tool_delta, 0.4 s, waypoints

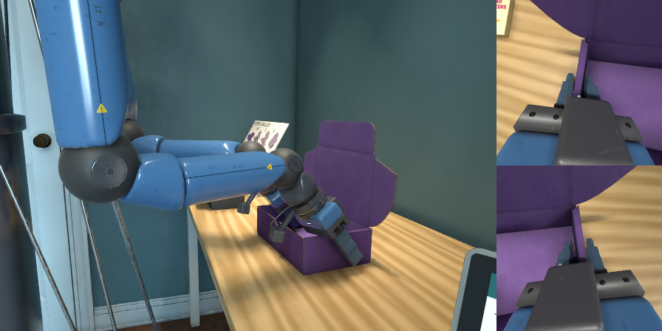R 199 283 634, 60 80 6, 35 -20 -91, 29. L 116 283 854, 49 80 35, 34 20 -92, 24. Base. Camera 309, 0 16 99, 100 0 0

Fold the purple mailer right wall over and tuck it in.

R504503497498502501540 L502499497501503501548 B500501500
